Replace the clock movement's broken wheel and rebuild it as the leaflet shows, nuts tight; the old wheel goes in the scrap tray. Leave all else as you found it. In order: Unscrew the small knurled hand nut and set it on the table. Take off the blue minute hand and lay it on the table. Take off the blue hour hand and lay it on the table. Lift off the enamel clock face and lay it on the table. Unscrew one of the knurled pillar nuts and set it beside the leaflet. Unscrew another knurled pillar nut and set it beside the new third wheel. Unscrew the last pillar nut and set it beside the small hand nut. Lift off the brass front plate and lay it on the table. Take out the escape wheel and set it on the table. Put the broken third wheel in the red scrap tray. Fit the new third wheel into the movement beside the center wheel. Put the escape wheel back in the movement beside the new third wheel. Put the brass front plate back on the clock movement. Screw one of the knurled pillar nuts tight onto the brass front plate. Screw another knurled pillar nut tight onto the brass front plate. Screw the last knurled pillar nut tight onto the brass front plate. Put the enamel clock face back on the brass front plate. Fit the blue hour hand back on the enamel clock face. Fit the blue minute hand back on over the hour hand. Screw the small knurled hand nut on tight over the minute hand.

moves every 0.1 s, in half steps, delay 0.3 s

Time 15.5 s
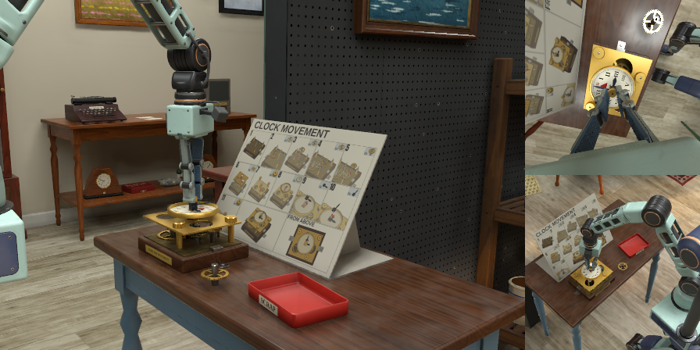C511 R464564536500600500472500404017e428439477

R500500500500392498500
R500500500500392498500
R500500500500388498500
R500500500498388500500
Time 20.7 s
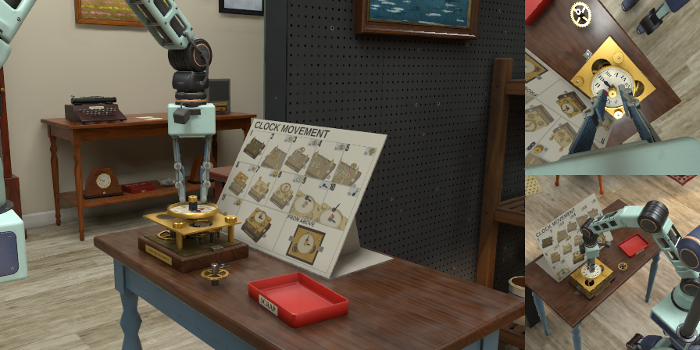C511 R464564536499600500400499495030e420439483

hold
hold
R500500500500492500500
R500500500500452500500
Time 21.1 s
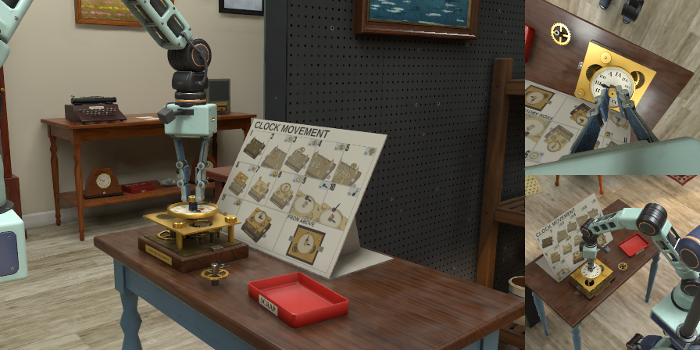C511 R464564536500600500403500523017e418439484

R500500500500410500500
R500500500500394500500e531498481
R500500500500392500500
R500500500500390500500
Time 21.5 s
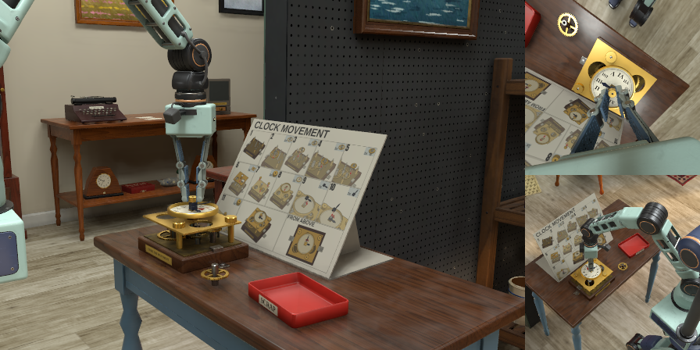C511 R464564536500600500400500497017e419439483

R500500500500390500500
R500500500500390498500
R502498500500390498500
R502498500500390500500
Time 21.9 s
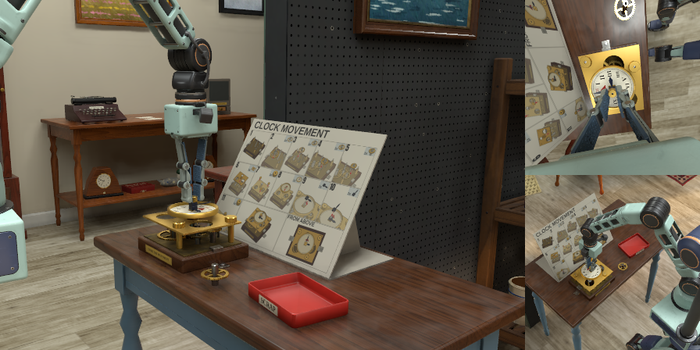C511 R464564536500600500435500424017e425439479

R502498500500392500500
R502498500500392500500
R502498500500390500500
R502498500500388498500e531506479
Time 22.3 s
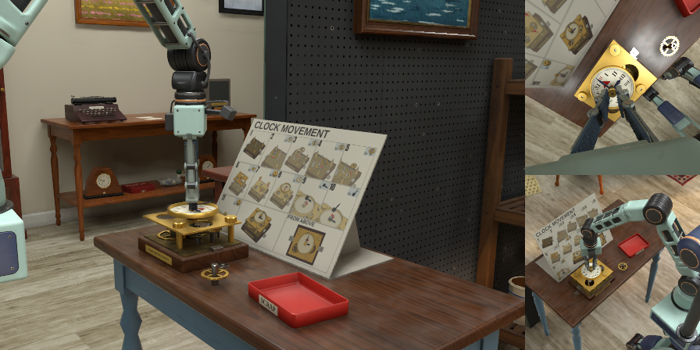C511 R464564536500600500514500401017e430439476

R500498500500392498500
R500498500500390500500
R500498502500390500500
R500498502500390500500
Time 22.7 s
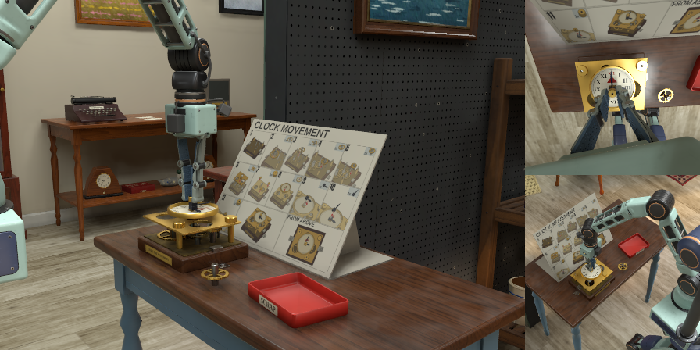C511 R464564536500600500577500436017e436440472

R500498502500390498500
R500498500500392498500
R500498500500392500500
R500498500500390500500
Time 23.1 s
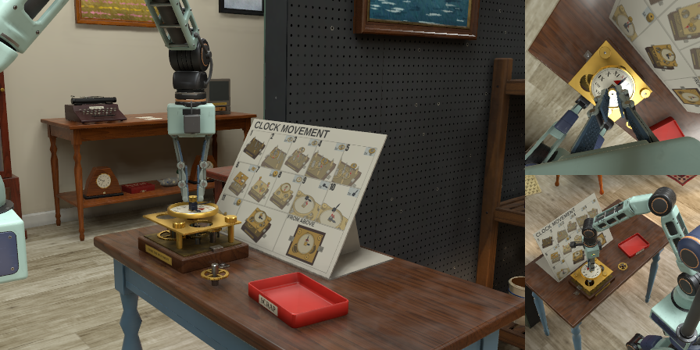C511 R464564536500600500597500526017e442442468

R500498500500390500500e539520475
R500498500500390500500
R500498500500390500500
R500498500500392500500
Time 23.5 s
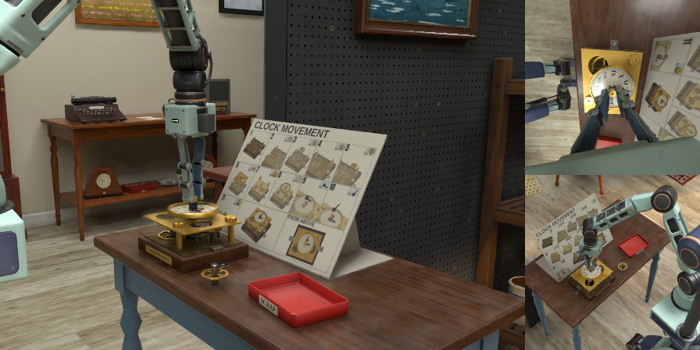C511 R464564536501600500545500589017e449445464

R500498500500398500500
R500498500500438500500
R500498500500480502500
hold
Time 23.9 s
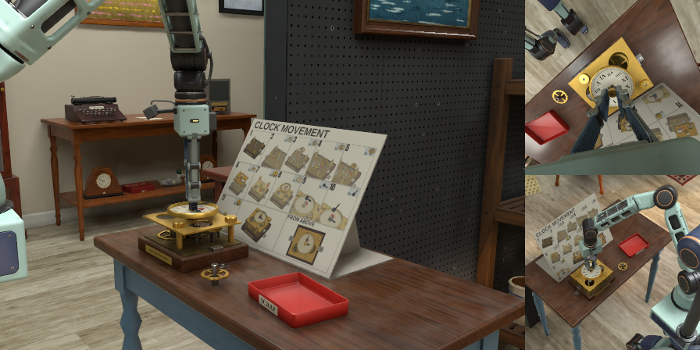C511 R464564536500600500463500593017e457450460

hold
hold
hold
hold
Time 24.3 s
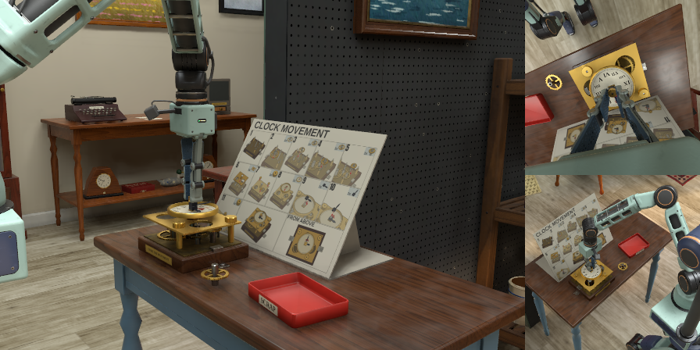C511 R464564536500600500447500585017e459453458

hold
hold
R500498500502500500513
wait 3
R500500498500526500500
R498500498498572500500
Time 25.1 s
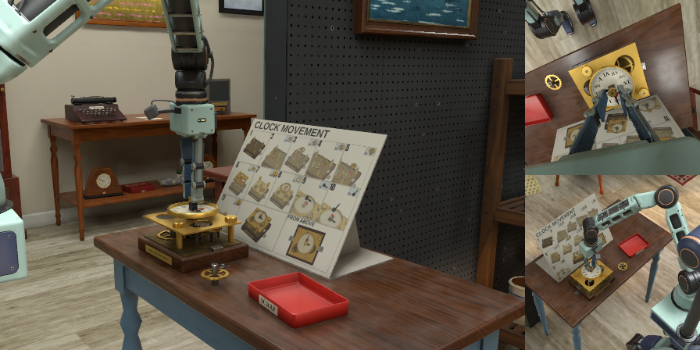C511 R464564536500600501447499585026e459452458

R498500500500604500500
R500500502500614500500
R500498500500614502500e470482517
R500498502500616502500
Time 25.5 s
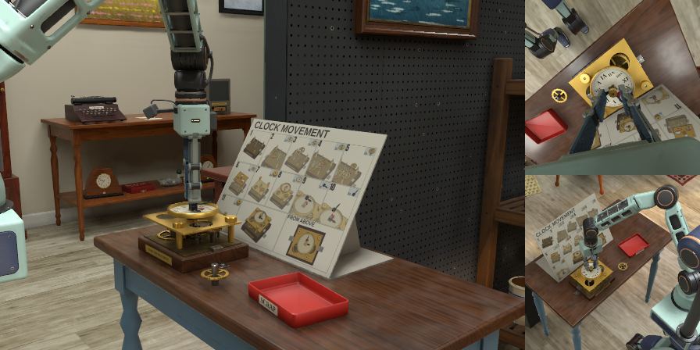C511 R464564536500600500480500598030e457450459

R500500500500614500500
R500500500500614500500
R500500500500614500500
R502500500500614502500
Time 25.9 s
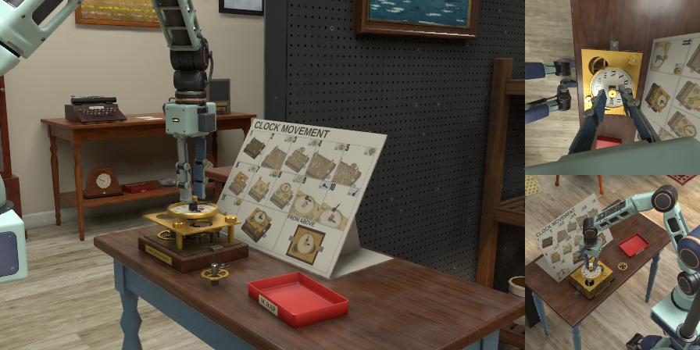C511 R464564536500600500563500577030e449445463

R500498500500614502500
R500500498500614500500
R500500500500612500500e476492516
R500500500500612502500
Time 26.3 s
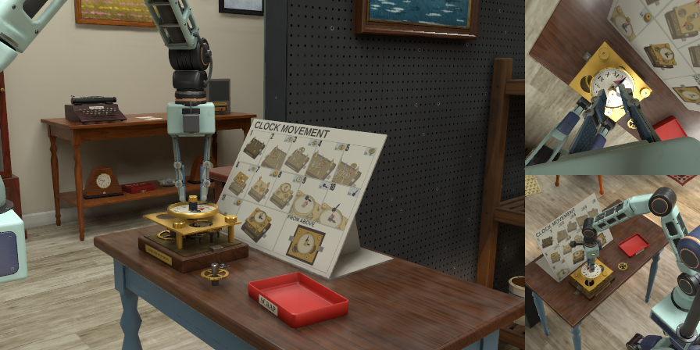C511 R464564536500600500600500501030e442442468

R500500500500612502500
R498500500500612500500
R500500500500614500500
R500500500500612500500
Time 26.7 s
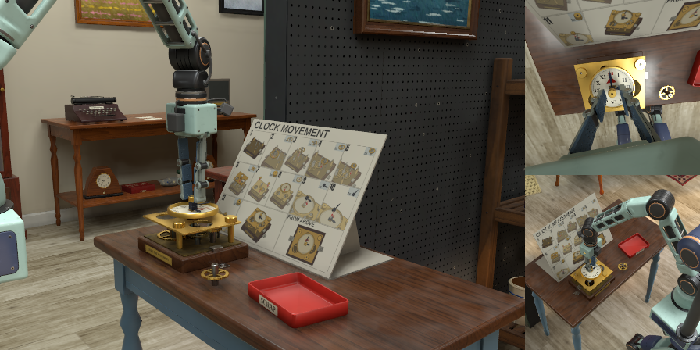C511 R464564536500600500565500424030e436440472

R500500500500588500482
R500500500500542500500
hold
hold
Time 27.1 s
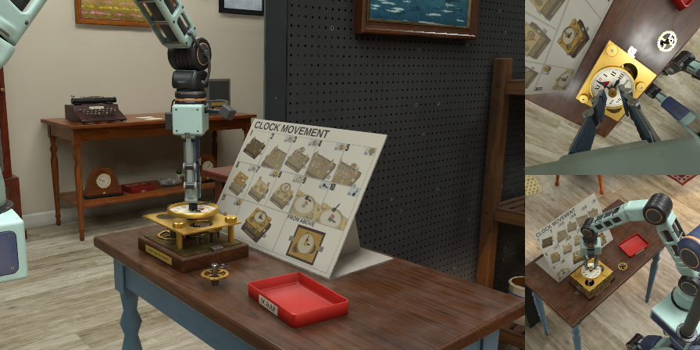C511 R464564536500600500487500401030e430439476

hold
hold
R502500500500474500500
R500500500500428500500
R500500500500396500500
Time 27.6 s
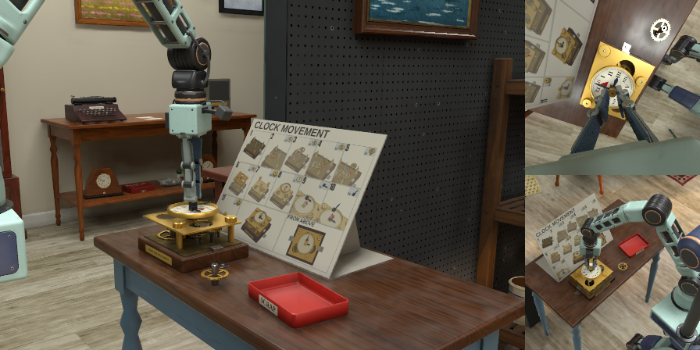C511 R464564536500600500477500403017e428439477

R502500500500386500500
R502500500500386498500e533506478
R502500500500388498500
R500500500500388500500
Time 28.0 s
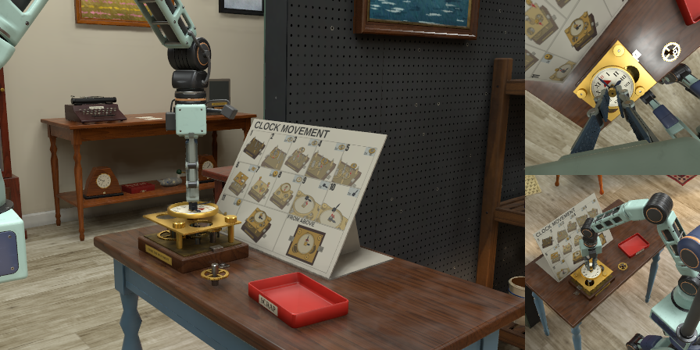C511 R464564536500600500523500403017e431439475

R500500500500386500500
R500500502500386500500
R500500502500388498500
R500500500500388498500
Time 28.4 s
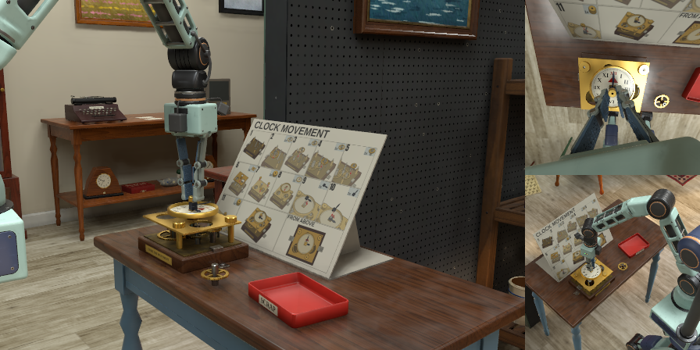C511 R464564536500600500590500456017e438440470

R500500500500386500500
R500500500500384500500
R500500500500386500500
R500500500500386500500e539522477
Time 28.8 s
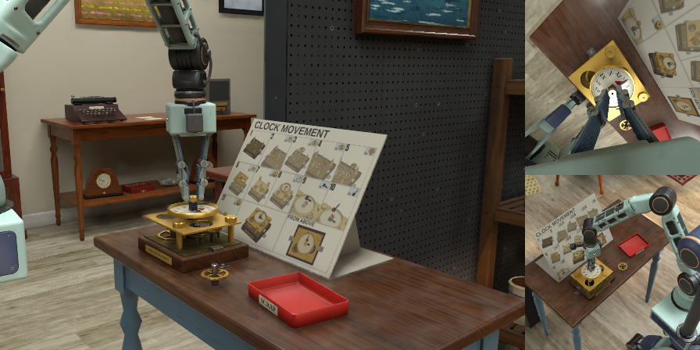C511 R464564536501600500592500539017e444443467

R500500500500388500500
R500500500500386500500
R500500500500386500500
R500500500500412500500
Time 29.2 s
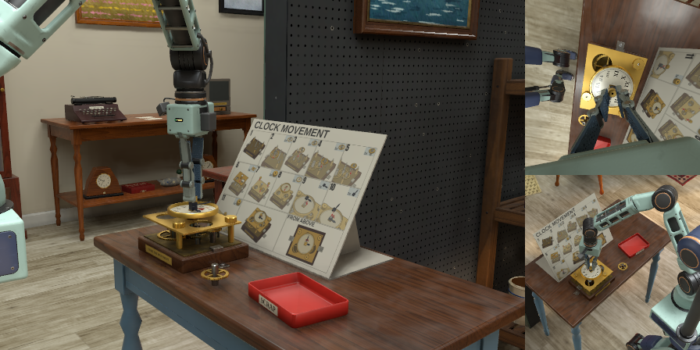C511 R464564536500600500529500596017e452447462

R500500500502458500500
hold
R500500500500500500500
hold
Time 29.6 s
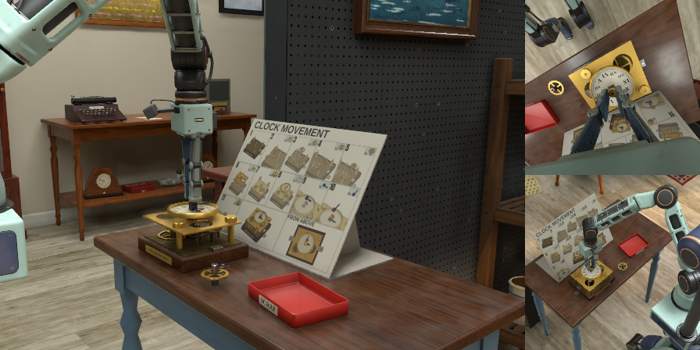C511 R464564536500600500451500587017e458452459

hold
hold
hold
hold
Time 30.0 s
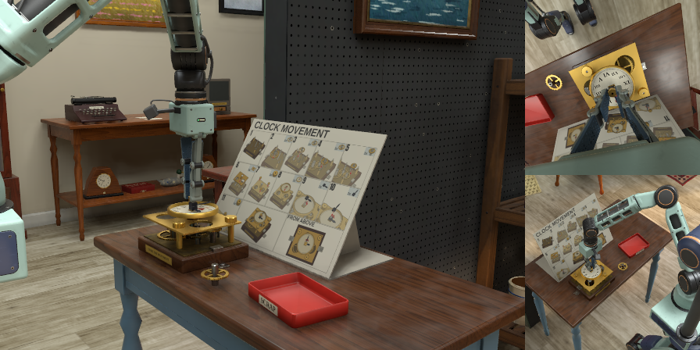C511 R464564536500600500448500585017e459452458

R500502500
hold
hold
R500502500500500500513
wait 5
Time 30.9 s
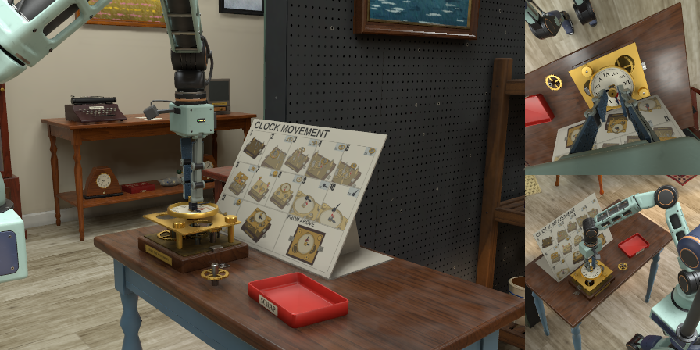C511 R464564536500600500448500585030e459452458

R500500500500524500500
R500500500500570500500
R500500500500600502500e474480514
R500498500500608502500
R500498500500610500500
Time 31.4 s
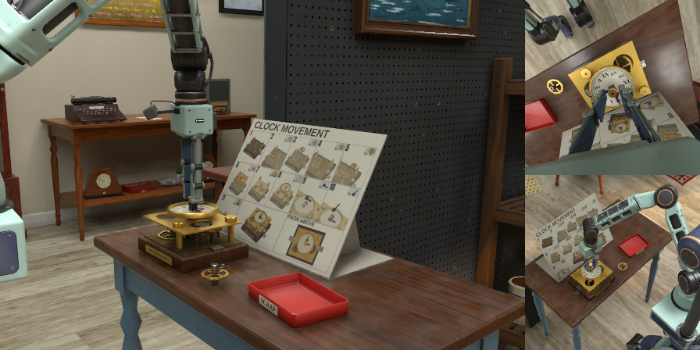C511 R464564536500600500461500592030e458451459

R498500500500610500500
R500500502500608500500
R502500500500612502500
R500500500500610502500e474488514
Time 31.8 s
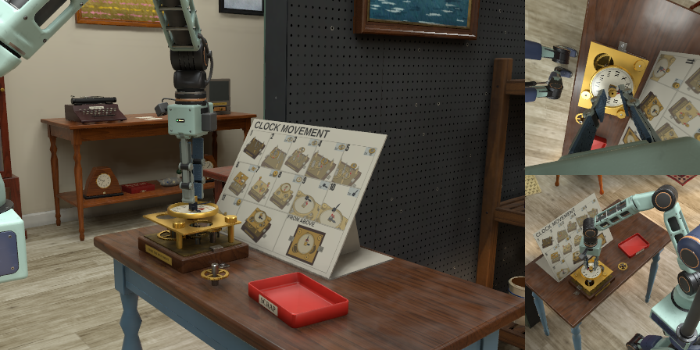C511 R464564536500600500542500591030e451446462

R500500500500608500500
R500500500500610500500
R498498500500610500500
R500500500500610502500
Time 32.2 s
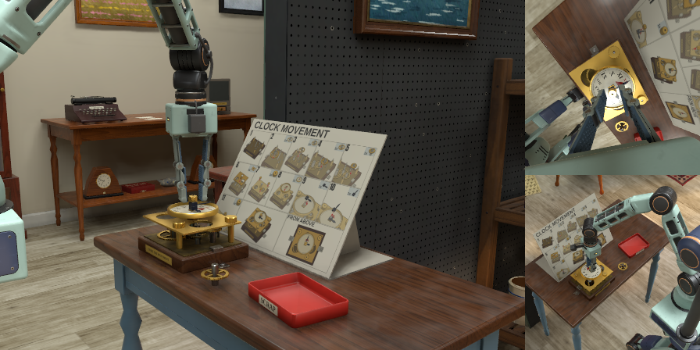C511 R464564536500600500596500528030e444443467

R500500500500608502500
R500500500500608500500
R500500500500610500500
R500500500500610500500
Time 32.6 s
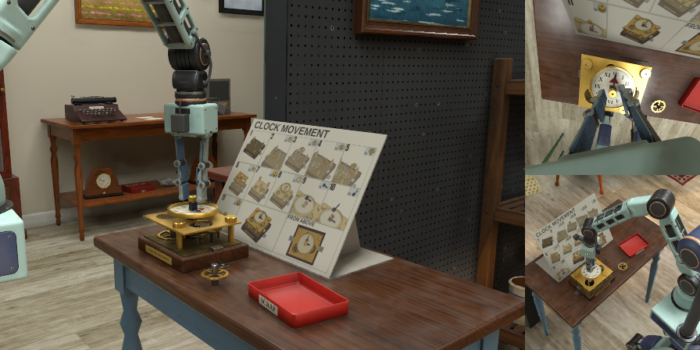C511 R464564536500600500585500447030e438441471

R500500500500610500500e482498513
R500500500500608502500
R502500498500610502500
R500500500500612500500
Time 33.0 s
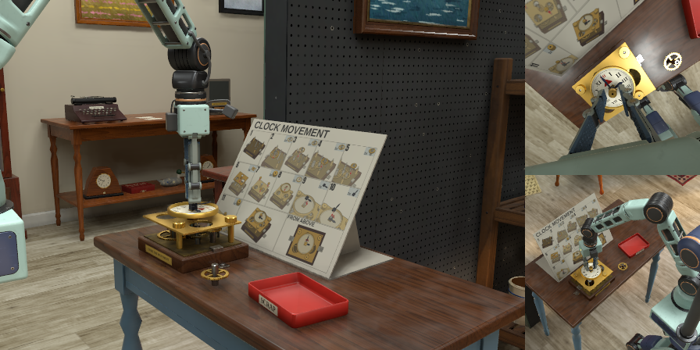C511 R464564536500600500517500401030e431439475

R498500500500610500500
R500500500500608500500
R502500500500610500500
R500500500500608500500
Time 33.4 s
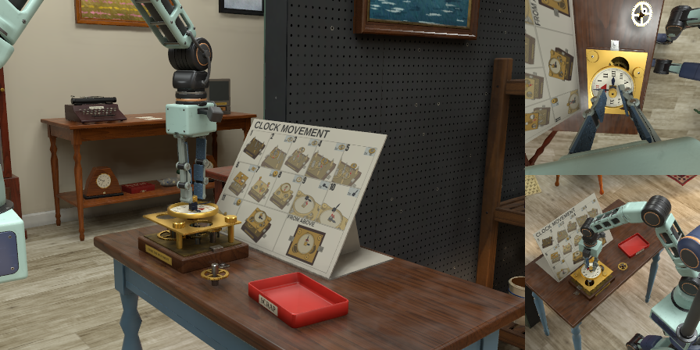C511 R464564536500600500445500416030e427439478

R500502500500610500500
R500502500500584500482
R500500500500540500500
hold
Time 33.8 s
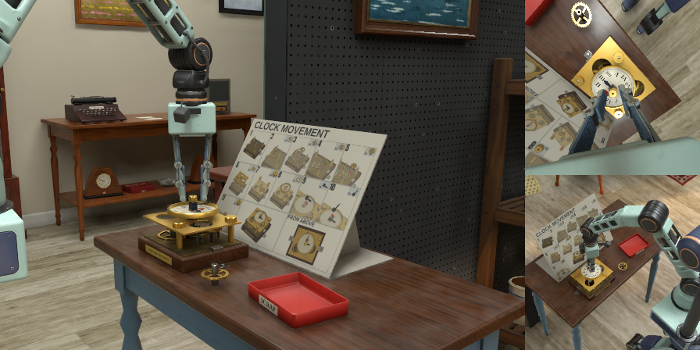C511 R464564536500600500400500495030e421439482

R500500500500500500500
hold
hold
R500500500500474500500
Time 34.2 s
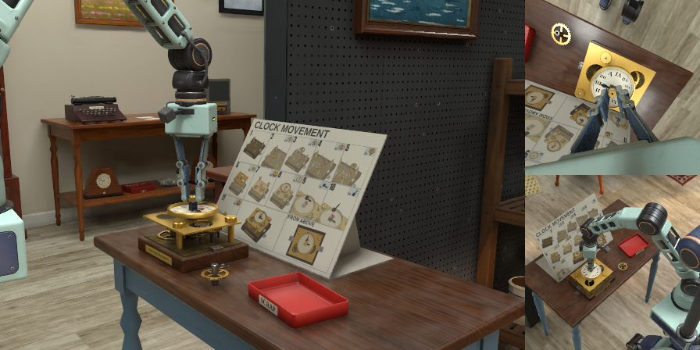C511 R464564536500600500403500523017e418439484

R500500500500430500500
R500500500500400500500
R500500500500390500500
R500500500500390500500
R500500500500390500500
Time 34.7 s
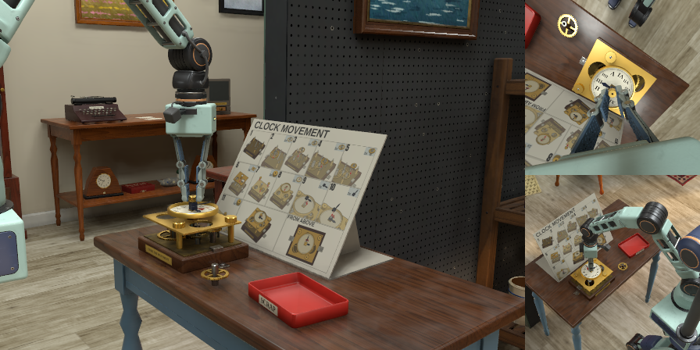C511 R464564536500600500400500499017e420439483

R502500500500390500500
R502500500500390500500e531500477
R502500500502390500500
R502500500500390500500
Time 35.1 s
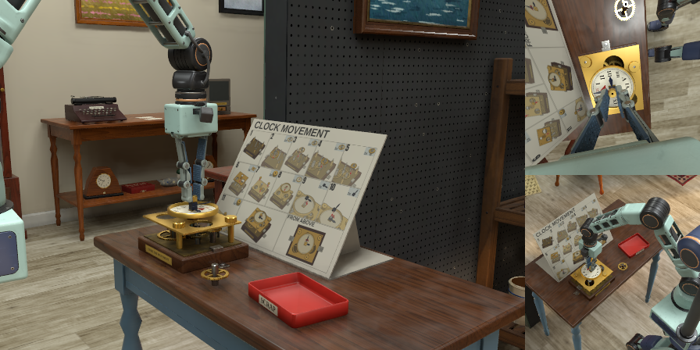C511 R464564536500600499434499424017e425439479

R500500500500392498500
R500500500500390498500
R502498500500392500500
R502498500500390500500
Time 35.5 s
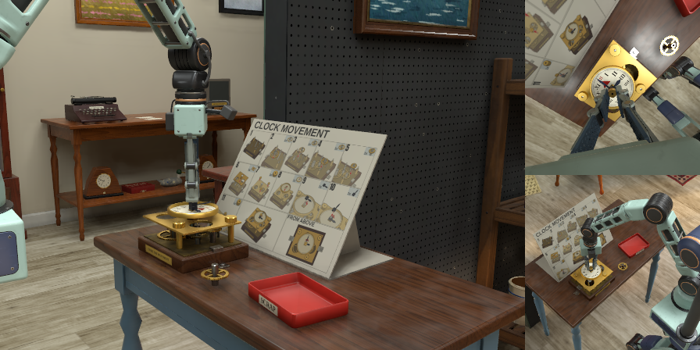C511 R464564536500600500514500401017e431439475

R500498500500390500500
R500498500500390500500
R500498500500390498500
R500498500500390498500e533512480
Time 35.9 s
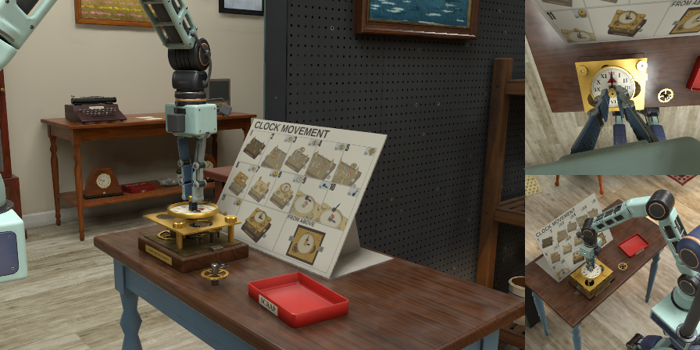C511 R464564536500600500583500444017e437440471

R500498500500390500500
R500498500500390500500
R500498500500390500500
R500498500500392500500
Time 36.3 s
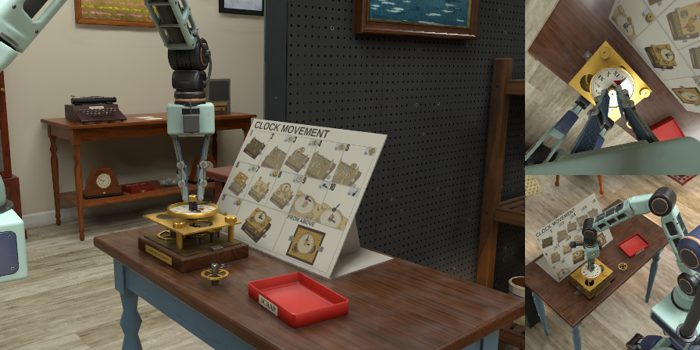C511 R464564536501600500597499525017e443442467

R500498500500392500500
R500498500500390500500
R500500500500388500500
R500502500500390500500e537528478
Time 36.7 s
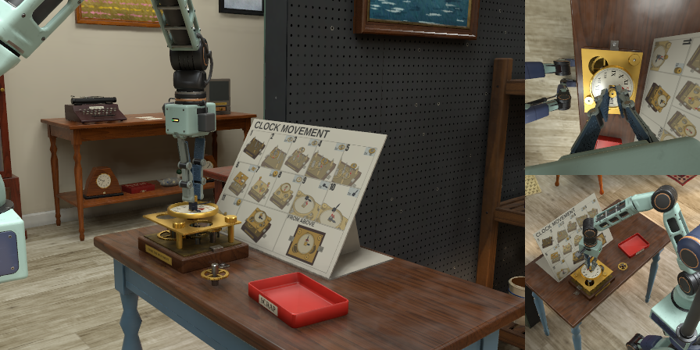C511 R464564536500600500554500584017e450446463

R500500500500416500500
R500498500500460500500
R500496500
R500496500
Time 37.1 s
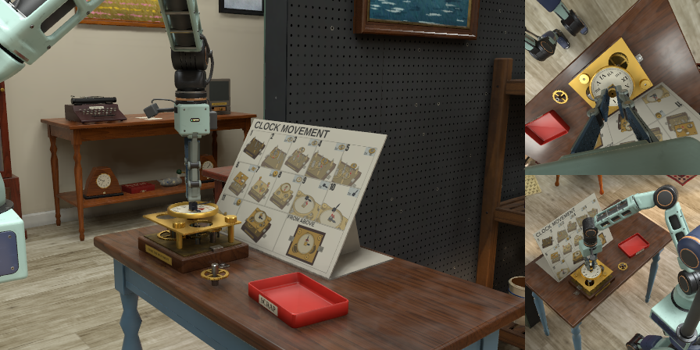C511 R464564536500600500463500593017e458451459

R500496500500500500500
hold
hold
hold
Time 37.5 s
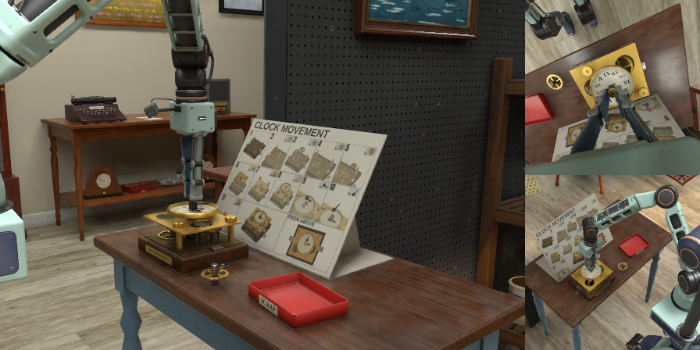C511 R464563536500600500448500585017e459452458

R500490500
R502476498500502500500
R518464485500510500500
R536462470500518500500
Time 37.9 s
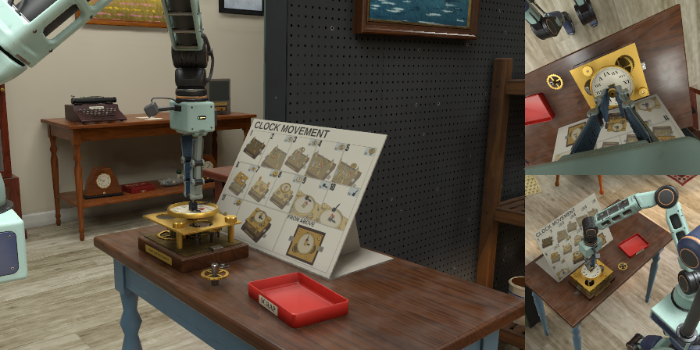C511 R464562536500600500447500585017e459452458

R559484454500530500500
R578512443500540500500
R583528438500544502500
R584530433500544500500
